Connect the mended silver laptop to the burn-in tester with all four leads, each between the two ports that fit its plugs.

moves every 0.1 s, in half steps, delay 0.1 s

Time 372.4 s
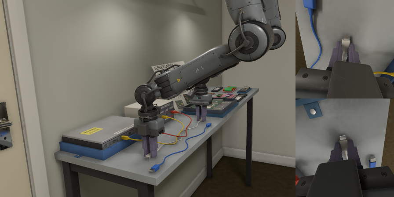C510 R565594565500600500584500446016e639498547 L501594467500600500416500554016e570501424

hold
R500486500 L500484500
R500470500500496500500 L500468500500504500500
R499458498500482500500e510496501 L500450500500518500500
R497452499500468500500 L498438505500532500500
R490450499500456500500 L501438522500544500500
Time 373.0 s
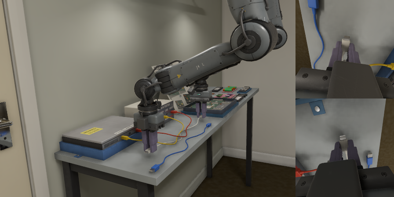C510 R565586565500600500590500457016e641497547 L501584467500600500424500565016e570500417

R484452495500448500500 L505448538500550500500
R471460493500446500500 L507466553500552500500
R460472490499446498500e455510518 L509484566500554500500
R452484488499446498500e447508528 L510494570500554500500
R449492487500446500500e448506529 L510498570502552499500
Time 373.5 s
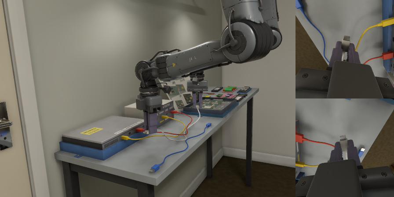C510 R557576563500600500600500502016e632499551 L503576480499600500461500592016e558502413

R449498487500446500500 L510500570502552499500
R449500487500446500500 L510500572500554500500
R449500487500446500500 L510500570500554500500
R449502487500446500500 L509500569502552499500
R451510491498446501500 L509504569502552499500
